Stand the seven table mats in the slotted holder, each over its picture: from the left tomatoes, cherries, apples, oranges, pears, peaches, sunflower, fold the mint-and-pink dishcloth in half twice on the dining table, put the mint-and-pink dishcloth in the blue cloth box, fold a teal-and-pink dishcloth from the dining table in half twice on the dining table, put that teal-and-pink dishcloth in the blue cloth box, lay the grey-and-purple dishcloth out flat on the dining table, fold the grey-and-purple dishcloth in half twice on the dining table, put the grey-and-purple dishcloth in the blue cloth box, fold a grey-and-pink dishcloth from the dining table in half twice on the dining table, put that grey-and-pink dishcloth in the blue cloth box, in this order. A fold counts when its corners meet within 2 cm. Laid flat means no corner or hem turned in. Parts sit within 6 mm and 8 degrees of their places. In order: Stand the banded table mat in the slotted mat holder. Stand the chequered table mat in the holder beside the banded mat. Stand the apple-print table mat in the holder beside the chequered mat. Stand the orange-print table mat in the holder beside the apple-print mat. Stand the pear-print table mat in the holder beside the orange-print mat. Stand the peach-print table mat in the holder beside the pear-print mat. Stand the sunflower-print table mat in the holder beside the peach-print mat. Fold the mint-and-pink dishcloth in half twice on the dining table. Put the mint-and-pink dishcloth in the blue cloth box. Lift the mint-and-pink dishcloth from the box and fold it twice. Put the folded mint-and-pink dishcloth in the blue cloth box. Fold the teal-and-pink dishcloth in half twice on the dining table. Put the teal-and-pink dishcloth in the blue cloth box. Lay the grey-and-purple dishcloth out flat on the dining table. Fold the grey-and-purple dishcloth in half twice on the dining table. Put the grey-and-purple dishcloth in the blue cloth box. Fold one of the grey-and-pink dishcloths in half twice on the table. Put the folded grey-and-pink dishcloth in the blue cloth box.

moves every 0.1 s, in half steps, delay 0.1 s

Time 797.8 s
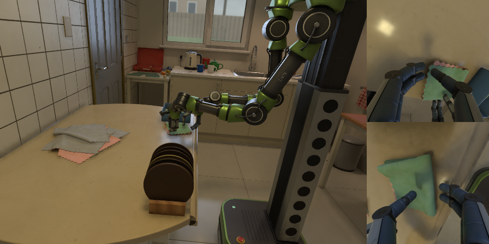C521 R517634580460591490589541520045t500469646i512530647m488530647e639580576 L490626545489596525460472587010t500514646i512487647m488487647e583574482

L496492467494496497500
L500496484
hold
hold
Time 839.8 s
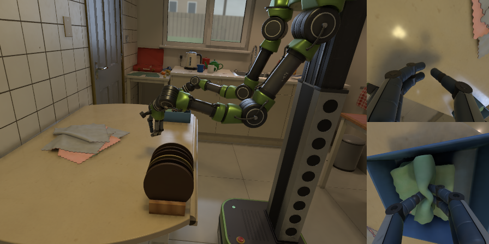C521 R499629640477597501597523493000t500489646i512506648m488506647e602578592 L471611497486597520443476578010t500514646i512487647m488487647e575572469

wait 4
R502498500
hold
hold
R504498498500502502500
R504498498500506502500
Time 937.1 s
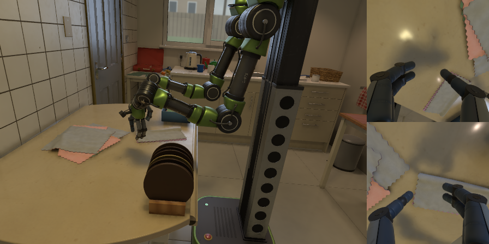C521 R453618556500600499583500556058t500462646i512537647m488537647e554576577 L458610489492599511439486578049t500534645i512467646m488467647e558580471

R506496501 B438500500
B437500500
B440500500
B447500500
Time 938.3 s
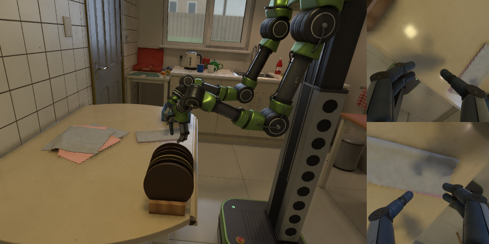C521 R493618553500600499583500556058t500462646i512537647m488537647e593576574 L498610486492599511439486578049t500534645i512467646m488467647e598579468

hold
hold
hold
hold
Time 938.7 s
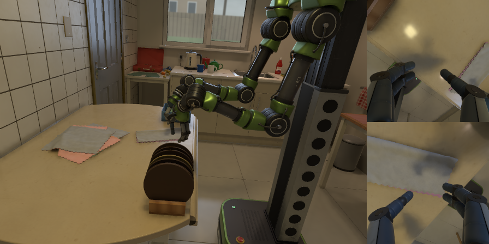C521 R494618553499600500583501556058t500462646i512537647m488537647e594576574 L499610486491599511439486578049t500534645i512467646m488467647e598579468

hold
hold
hold
hold
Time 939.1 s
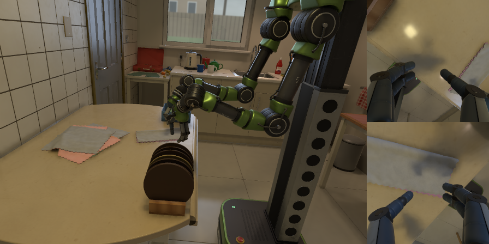C521 R494618553499600500583501556058t500462646i512537647m488537647e594576574 L499610486491599511439486578049t500534645i512467646m488467647e598579468

R502498502 L502498502 B500501500
R501498508 L501500508 B500503500
R503498512 L503498512 B500505500
R502498516 L502498516 B500508500
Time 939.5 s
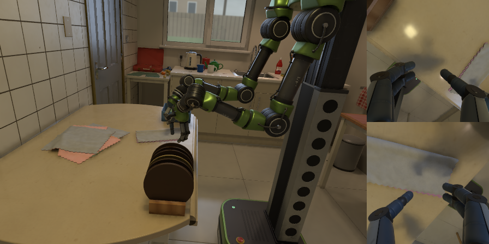C521 R494618553499600499583501556058t500462646i512537647m488537647e594576574 L499610486491599511439486578049t500534645i512467646m488467647e598579467

R504500521 L504498521 B500510500
R503498527 L503500527 B500512500
R504498531 L504500531 B500513500
R504498535 L504498535 B500515500
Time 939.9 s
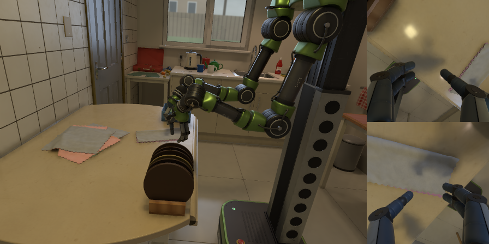C521 R494618553499600499583501556058t500462646i512537647m488537647e594576570 L499610486491599511439486578049t500534645i512467646m488467647e598579463

R504500537 L506498537 B500515500
R504498537 L506498537 B500516500
R505498539 L505500539 B500516500
R505498539 L503498539 B500516500
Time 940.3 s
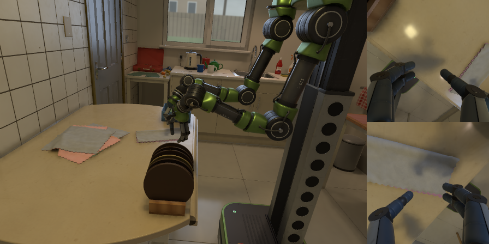C521 R494618552499600499583501556058t500462646i512537647m488537647e594577565 L499610485491599511439486578049t500534645i512467646m488467647e597580457

R505500539 L504498537 B500515500
R504498537 L504498537 B500515500
R504498535 L504498535 B500514500
R503498529 L504498531 B500512500
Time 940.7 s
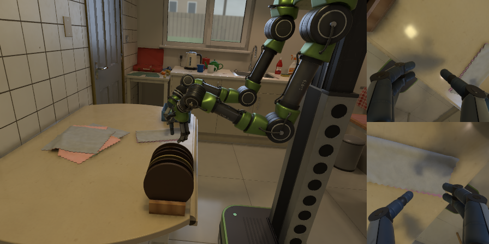C521 R494618553499600499583501556058t500462646i512537647m488537647e594577560 L499610486492599511439486578049t500534645i512467646m488467647e597579452

R503500525 L505498525 B500510500
R504500521 L504500521 B500508500
R504498517 L504500517 B500505500
R503498510 L503498510 B500503500
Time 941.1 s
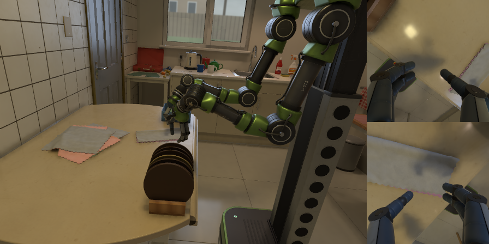C521 R494618553500600499583501556058t500462646i512537647m488537647e594577558 L499610486492599511439486578049t500534645i512467646m488467647e596579450

hold
L502498502
hold
hold
hold
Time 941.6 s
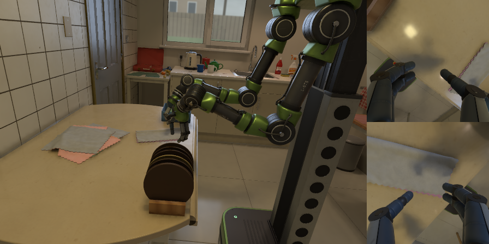C521 R494618553500600499583501556058t500462646i512537647m488537647e594577558 L499610486491599511439486578049t500534645i512467646m488467647e596579449

R496502498500502500500
R490506497500506500500
R479512493500512500500
R469518490500518500500
R461522487500520500500
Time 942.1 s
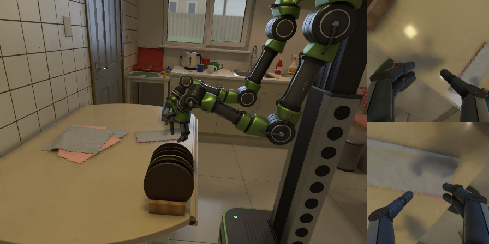C521 R490620552500600499587500549058t500462646i512537647m488537647e592576557 L499610486491599511439486578049t500534645i512467646m488467647e596579449

R459526487500522500500
R457526487500524500500
R457526487502524500500
R457524487502522502500
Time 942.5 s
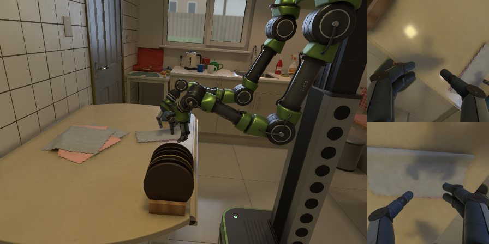C521 R483624550500600500592500538058t500462646i512537647m488537647e586574556 L499610486491599511439486578049t500534645i512467646m488467647e596579449

R459524487502522502500
R469518492500518502500
R479512493500512500500
R490504497500506500500
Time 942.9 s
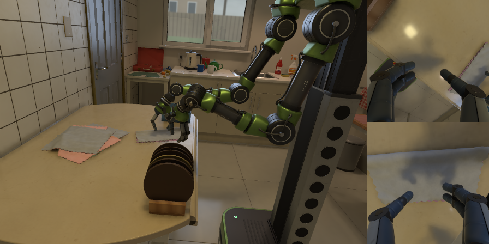C521 R477628549500600500596500528058t500462646i512537647m488537647e580572555 L499610486491599511439486578049t500534645i512467646m488467647e596579449

R496502498
hold
hold
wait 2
R502502500
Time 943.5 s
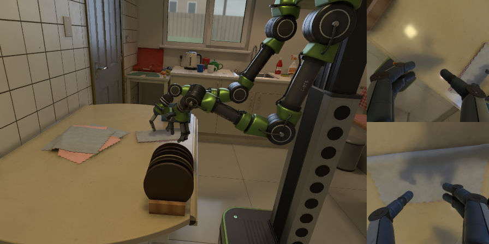C521 R476629548500600500596500527058t500462646i512537647m488537647e580571555 L499610486491599511439486578049t500534645i512467646m488467647e596579449

R502506500
R502514500
R500520498
R500524498
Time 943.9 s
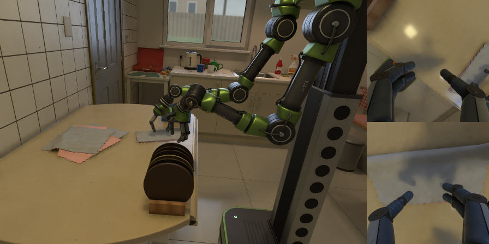C521 R476631548500600500596500527058t500462646i512537647m488537647e580571555 L499610486491599511439486578049t500534645i512467646m488467647e596579449

R500526498
R500526500
R500522500
R502516500
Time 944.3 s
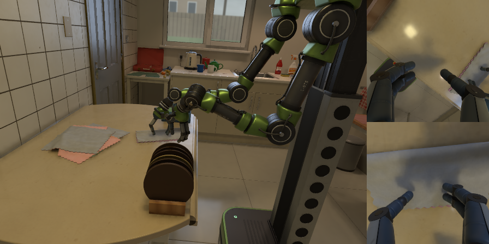C521 R476635548500600500596500527058t500462646i512537647m488537647e579571555 L499610486491599511439486578049t500534645i512467646m488467647e596579449

R502510500
R502506498
R502504498
R502504500
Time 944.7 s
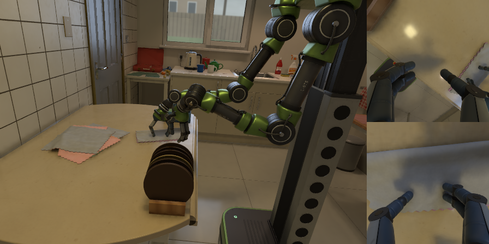C521 R476637548500600500596500527058t500462646i512537647m488537647e579571555 L499610486491599511439486578049t500534645i512467646m488467647e596579449

hold
R502502500
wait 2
Rt500505500i500495500m500495500
hold
Rt500505500i500495500m500495500
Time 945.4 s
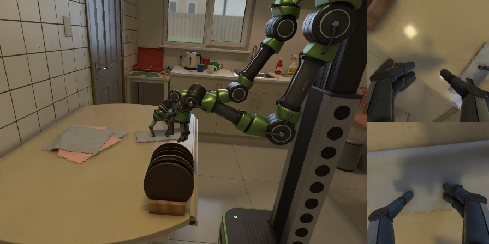C521 R476637548500600500596500527056t500463646i512536647m488536647e578571555 L499610486491599511439486578049t500534645i512467646m488467647e596579449

Rt500505500i500494500m500495500
Rt500505500i500494500m500495500
Rt500506500i500494500m500495500
Rt500506500i500494500m500495500
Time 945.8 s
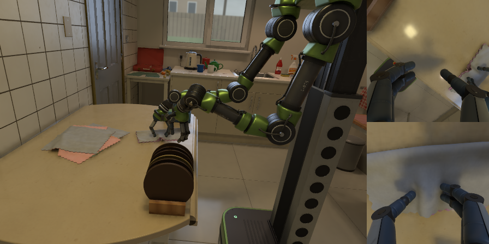C521 R476637548500600500596500527045t500468646i512531647m488531647e578571555 L499610486491599511439486578049t500534645i512467646m488467647e596579449

Rt500506500i500494500m500495500
Rt500506500i500494500m500495500
Rt500506500i500494500m500495500
Rt500506500i500493500m500495500
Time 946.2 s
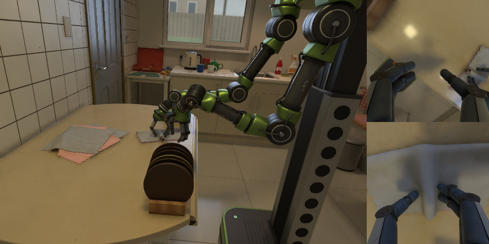C521 R476637548500600500596500527034t500475646i512525647m488526647e578571555 L499610486491599511439486578049t500534645i512467646m488467647e596579449

Rt500506500i500493500m500495500
Rt500506499i500493499m500495500
Rt500506499i500493499m500495500
Rt500506500i500493500m500495500
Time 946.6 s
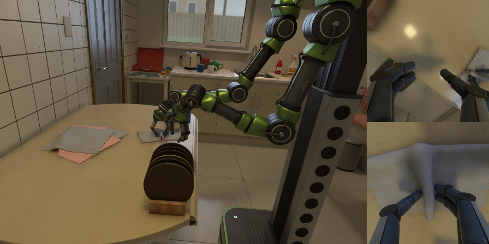C521 R476637548500600500596500527020t500482645i512518647m488519647e579571555 L499610486491599511439486578049t500534645i512467646m488467647e596579449

Rt500505500i500494500m500495500
Rt500505500i500494500m500495500
Rt500506500i500493499m500495500
Ri500493499m500495500
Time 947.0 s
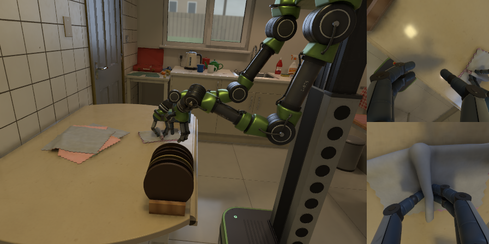C521 R476637548500600500596500527010t500487646i512513647m488514647e579571555 L499610486491599511439486578049t500534645i512467646m488467647e596579449

Rt500506500i500494500m500495500
Rt500507500i500494500m500494500
Rt500502499i500493499m500494499
Ri500496498m500493499
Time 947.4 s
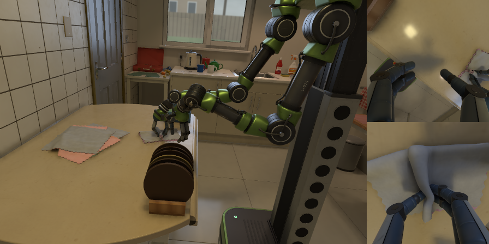C521 R476637548500600500596500527005t500489647i512511648m488511648e579571555 L499610486491599511439486578049t500534645i512467646m488467647e596579449

R504504500500500498500i500497498m500492499
R502502500m500492499
Rt500508497i500494497m500494497
Rt500518492i500486494m500487493
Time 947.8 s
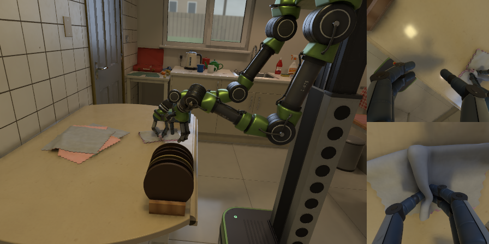C521 R476637548501600500596499527004t500488647i512509647m488508648e578570555 L499610486491599511439486578049t500534645i512467646m488467647e596579449

Rt500526485i500479490m500481489
Rt500528484i500477489m500478489
Rm500479489
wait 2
R502496500
R502492500
R502480500500500502500
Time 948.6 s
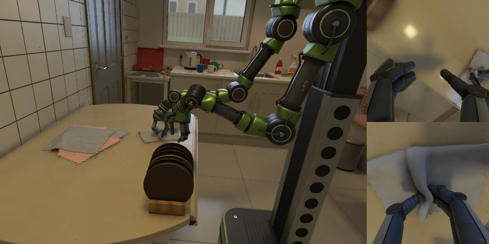C521 R476637548501600500596499527000t500490646i512507647m488508647e578571555 L499610486491599511439486578049t500534645i512467646m488467647e596579449

R502470500i500479489
R501456506500502502500
R501446512500504502500
R500434518500506502500
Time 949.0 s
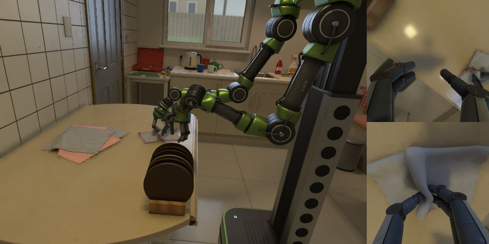C521 R476632549500600500596500526000t500490646i512507647m488508647e579571555 L499610486491599511439486578049t500534645i512467646m488467647e596579449

R497428522500506502500
R496428530500508502500
R494430535500508502500
R493438539500508502500
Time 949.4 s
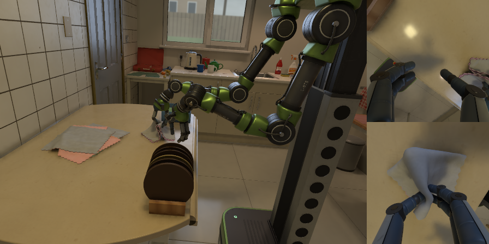C521 R475620553499600500597501523000t500490646i512507647m488508647e579571556 L499610486491599511439486578049t500534645i512467646m488467647e596579449

R493444543500508504500
R494452548500508504500
R494456552500508504500
R492462551500506502500
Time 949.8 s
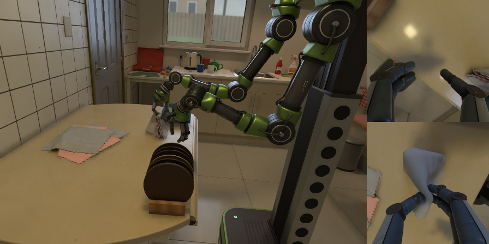C521 R473610562496600499598504517000t500490646i512507647m488507647e578570559 L499610486491599511439486578049t500534645i512467646m488467647e596579449

R492464549500506502500
R493472539500504502500
R495480528500504502500
R498490514
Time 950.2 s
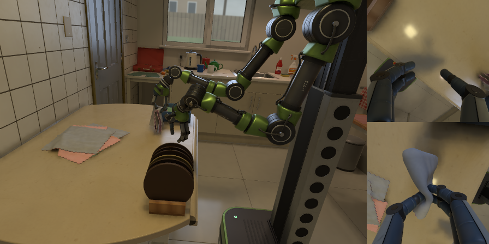C521 R472606569495600499599505515000t500490646i512507647m488507647e576569561 L499610486491599511439486578049t500534645i512467646m488467647e596579449

R501494506
hold
hold
hold
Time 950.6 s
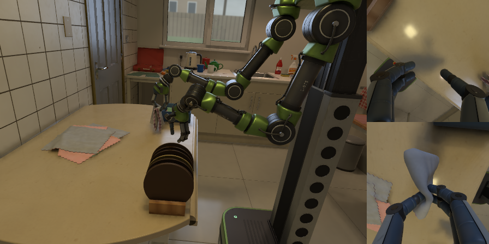C521 R472605570495600499599505514000t500490646i512507647m488507647e576569562 L499610486491599511439486578049t500534645i512467646m488467647e596579449

hold
hold
hold
R502498498
